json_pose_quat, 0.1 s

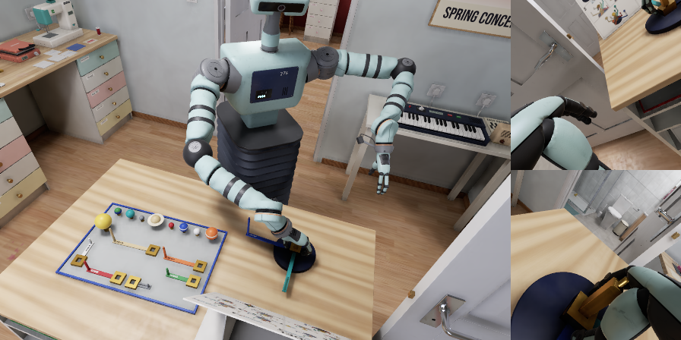R 588 -124 45, -9 8 -99, 66 75 0, 42, tips 12 12 104, 20 67 105, 5 67 105. L 473 264 112, 0 0 -100, -96 29 0, 81, tips 13 10 103, 20 -89 104, 5 -90 105. Base. Camera 1042 -514 888, -67 33 -67, 38 92 7
{"right": {"position": [0.588, -0.124, 0.045], "rotation": [0.056, -0.353, -0.934, -0.022], "gripper": 0.042, "thumb": [0.012, 0.012, 0.104], "index": [0.020, 0.067, 0.105], "middle": [0.005, 0.067, 0.105]}, "left": {"position": [0.473, 0.264, 0.112], "rotation": [0.001, 0.594, -0.804, -0.001], "gripper": 0.081, "thumb": [0.013, 0.010, 0.103], "index": [0.020, -0.089, 0.104], "middle": [0.005, -0.090, 0.105]}, "base": [0.000, 0.000, 0.000]}

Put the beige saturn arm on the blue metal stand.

{"right": {"position": [0.588, -0.124, 0.046], "gripper": 0.044, "thumb": [0.012, 0.011, 0.104]}, "left": {"position": [0.472, 0.264, 0.112], "rotation": [0.000, 0.594, -0.804, -0.001]}}
